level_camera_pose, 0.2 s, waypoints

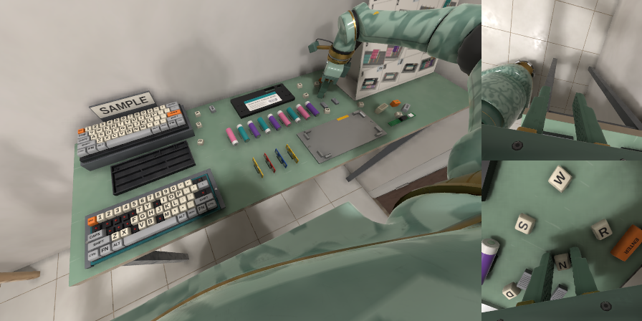R 301 425 538, 0 100 -1, 38 1 92, 23. L -504 319 -44, 0 100 0, -41 0 91, 30. Base. Head -24 60. Camera 440, 0 87 50, 100 0 0
R575606385500600499538501592023 L374580239500600500459500591030 B500500500 E500500

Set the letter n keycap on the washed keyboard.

R575607385500600500539500592023
